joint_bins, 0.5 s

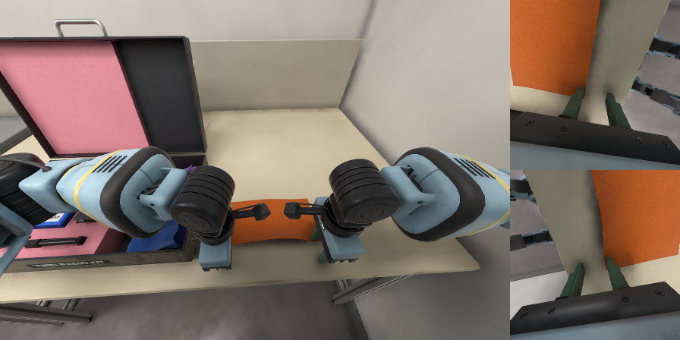R joints 113 43 -85 133 84 -93 -4, 370 -149 17, 0 1 -100, 100 6 0, 40. L joints 114 27 -87 128 83 -94 15, 359 68 16, 1 0 -100, -100 -7 -1, 40. Torso joints 336. Base. Head 0 45. Camera 218 0 419, 71 0 -71, 0 -100 0

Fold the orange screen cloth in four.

140 128 141 124 148 120 161 99 141 134 145 128 153 117 156 100 128 128 128 128 128 128
